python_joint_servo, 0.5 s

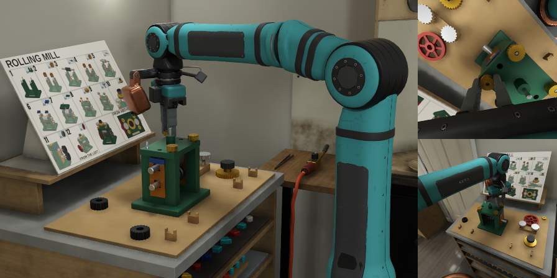R joints 26 -4 98 0 87 -73, 559 -239 175, 0 0 -100, -73 68 0, 24. Camera -54 1172 576, 33 -91 -27, -94 -34 0
arm.servo_j([0.447, -0.076, 1.702, 0.000, 1.514, -1.270])
arm.gripper.move(0.024)

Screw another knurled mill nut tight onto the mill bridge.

arm.servo_j([0.448, -0.076, 1.700, 0.002, 1.517, -0.079])
arm.gripper.move(0.000)
